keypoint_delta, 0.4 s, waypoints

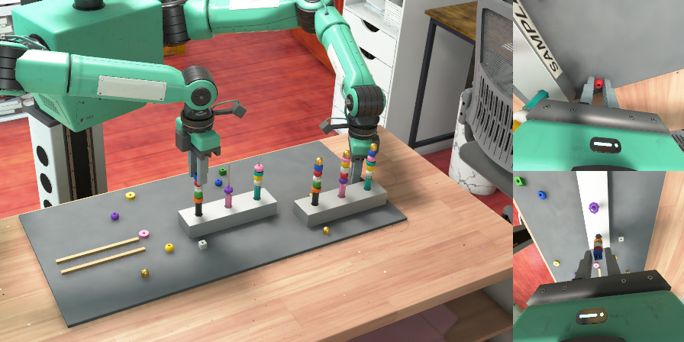R -90 884 1340, 0 100 0, 54 0 -84, 25. L 287 1012 1552, -1 100 -1, 3 1 100, 18. Camera 1035, 2 54 84, 100 -4 0

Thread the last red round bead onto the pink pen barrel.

R498485499 L498484499500500496500501505
